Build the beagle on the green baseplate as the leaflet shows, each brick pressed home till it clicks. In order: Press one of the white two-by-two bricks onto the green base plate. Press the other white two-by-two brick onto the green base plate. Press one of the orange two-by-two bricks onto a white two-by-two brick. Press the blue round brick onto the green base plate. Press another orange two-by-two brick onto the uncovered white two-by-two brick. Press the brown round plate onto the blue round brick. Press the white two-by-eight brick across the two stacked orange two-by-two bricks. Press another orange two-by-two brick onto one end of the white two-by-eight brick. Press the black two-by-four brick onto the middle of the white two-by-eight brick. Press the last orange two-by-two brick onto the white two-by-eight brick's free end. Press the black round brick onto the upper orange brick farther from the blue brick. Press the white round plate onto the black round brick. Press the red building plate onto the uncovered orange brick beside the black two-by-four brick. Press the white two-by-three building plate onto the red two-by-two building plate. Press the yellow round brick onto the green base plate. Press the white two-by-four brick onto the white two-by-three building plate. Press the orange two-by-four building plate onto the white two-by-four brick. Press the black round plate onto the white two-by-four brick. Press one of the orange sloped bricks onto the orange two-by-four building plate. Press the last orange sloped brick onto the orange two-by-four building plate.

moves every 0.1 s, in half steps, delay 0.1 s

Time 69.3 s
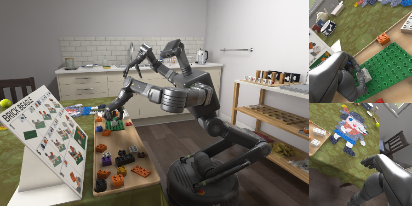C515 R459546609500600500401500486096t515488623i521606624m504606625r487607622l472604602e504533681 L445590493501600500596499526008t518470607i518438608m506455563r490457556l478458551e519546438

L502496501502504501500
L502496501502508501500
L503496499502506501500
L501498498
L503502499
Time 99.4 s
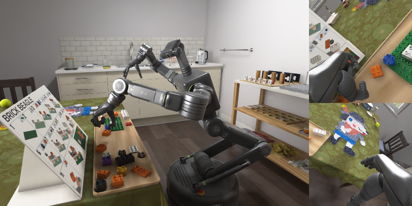C515 R460546609500600500401500486096t515488623i521606624m504606625r487607622l472604602e504533681 L442584456501600500600499494021t517478607i517428608m507456572r490459563l479460557e537550429

L509502408499538502500m500500502r500500502l500500502
L510506411500536500500r500500501e506504499
L509514420500532500500
L506518435499528502500
L505524463497518501500
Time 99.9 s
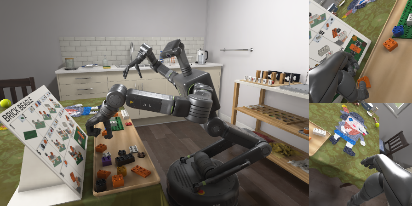C515 R460546609500600500401500486096t515488623i521606624m504606625r487607622l472604602e504533681 L444587433500600501593500464021t517478607i517428608m507456575r490460566l478461559e541552427

L504524483
L502514497
hold
hold
hold
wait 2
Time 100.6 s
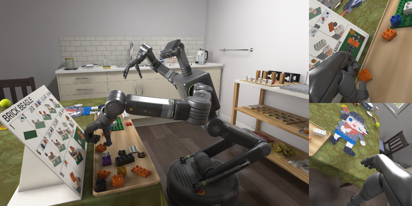C515 R459546609500600500401500486096t515488623i521606624m504606625r487607622l472604602e504533681 L444591429500600500591500459021t517478607i517428608m507456575r490460566l478461559e540554428

L500498504
hold
hold
L503496502
hold
L502498501
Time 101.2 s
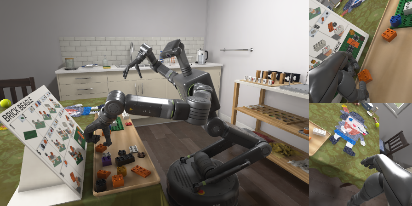C515 R459546609500600500401500486096t515488623i521606624m504606625r487607622l472604602e504533681 L444591429500600500591500459021t517478607i517428608m507456575r490460566l478461559e540554428

L502502501
L502506501
L502506501
L502504501
hold
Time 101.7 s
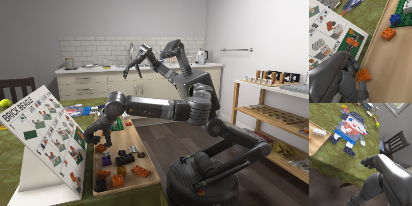C515 R459546609500600500401500486096t515488623i521606624m504606625r487607622l472604602e504533681 L444593429500600500591499459021t517478607i517428608m507456575r490460566l478461559e540554427

hold
hold
Lt501495500i501505500
hold
Li501505500
Lt500498500i500505500
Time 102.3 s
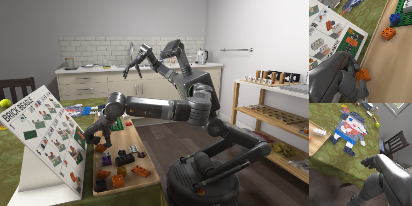C515 R459546609500600500401500486096t515488623i521606624m504606625r487607622l472604602e504533681 L444593429500600500591500459015t518474607i518433608m507456575r490460566l478461559e541555427

Li500505500
Lt500498500i500505500
Lt500497500i501505500
Lt500496500i501505500
Lt500498500i500501500
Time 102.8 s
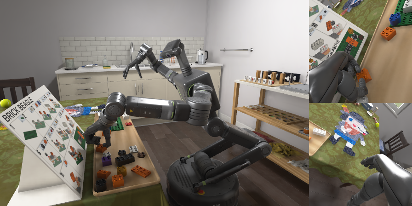C515 R459546609500600500401500486096t515488623i521606624m504606625r487607622l472604602e504533681 L444593429500600500591500459009t517471607i518439608m507456575r490460566l478461559e541555427

Lt500497498i500504498m500500499
Lt500493496i501508495m500500497r500500497l501500497
Lt501490495i502510494
L502486504t501492496i502509495m500500497r500500497
L501462506m500500497r500500497l501500498
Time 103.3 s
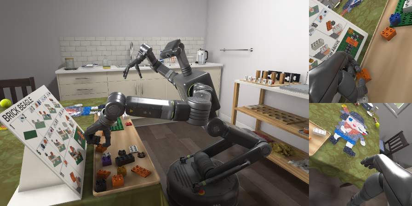C515 R459546609500600500401500486096t515488623i521606624m504606625r487607622l472604602e504533681 L444593429500600500591499459008t518470607i518439609m507456572r490460563l479461557e541555427

L501442524502492501500m500500497l501500498
L502436556500482500500m500500497r500500497l500500498
L502444585500474500500m500500497r500500497l500500498e507476500
L502460601500470500500
L502474608500466500500t500491495i502511494m500500497r500499497l500499498
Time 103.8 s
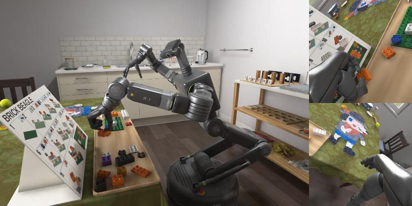C515 R460546609500600500401500486096t515488623i521606624m504606625r487607622l472604602e504533681 L444580442500600500596500472008t518470607i518439609m507456567r490460559l479461554e541551427

L501484610500464500500m500500497l500499498
L501490610500464500500m500500497
L502496611500464500500m500499498r499499499l500499499e454476520
L502500608502466501500e444472528
L502504608503466499500e434472536
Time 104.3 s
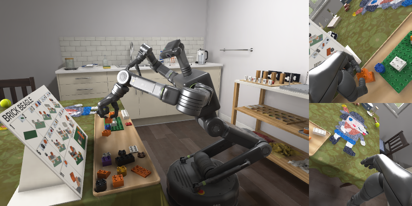C515 R459547609500600500401500486096t515488623i521606624m504606625r487607622l472604602e504533681 L444577471500600499600500504008t518470607i518439609m507455563r490459557l478459552e535546430

L501510598503468499500r500498499l500499499
L502522582500472500500
L501528558500480500500
L500528529
L502520508
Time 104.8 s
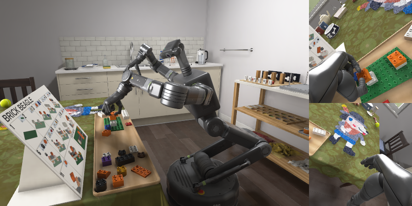C515 R459547609500600500401500486096t515488623i521606624m504606625r487607622l472604602e504533681 L443582493500600500596500527008t518470607i518439609m507455563r490457556l478458551e520541439

L503510499
L503502499
hold
hold
L500498500501502498500
L500500500501504498500
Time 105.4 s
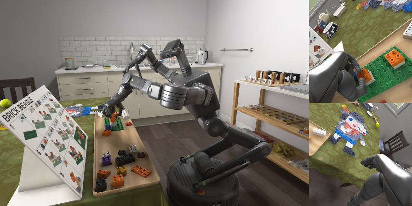C515 R459546609500600500401500486096t515488623i521606624m504606625r487607622l472604602e504533681 L444585493500600500596500527008t518470607i518439609m507455563r490457556l478458551e519543439

L500502500
L500502500
L499500497
L502500497
L505500496
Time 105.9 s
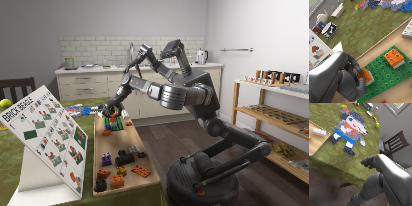C515 R460546609500600500401500486096t515488623i521606624m504606625r487607622l472604602e504533681 L443585493501600500597499526008t518470607i518439609m507455563r490457556l478458551e519543439

L507502500
L505502503
L502502504
L501504503
L500508500
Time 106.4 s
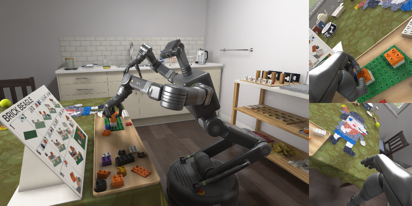C515 R460546609500600500401500486096t515488623i521606624m504606625r487607622l472604602e504533681 L444586493501600500597499526008t518470607i518439609m507455563r490457556l478458551e519543439

hold
hold
L501514498
L501520498
L501522498
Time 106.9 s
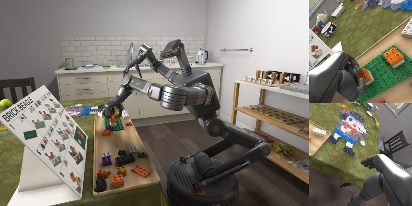C515 R460547609500600500401500486096t515488623i521606624m504606625r487607622l472604602e504533681 L443586493500600501597499525008t518470607i518439608m507455563r490457556l478458551e519544439

L501526498
L500526500
L500524500
L500514500
L501504498
